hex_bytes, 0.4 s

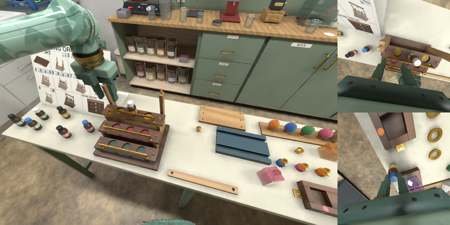R 799 452 -60, 16 99 -6, 39 0 92, 19. L -204 307 331, -1 100 0, 97 1 -23, 41. Base. Head 0 50. Camera 519, 0 77 64, 100 0 0

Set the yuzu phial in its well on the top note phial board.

82C8086DD80780082AFFF7E937E9777F68048019FB800800800800800
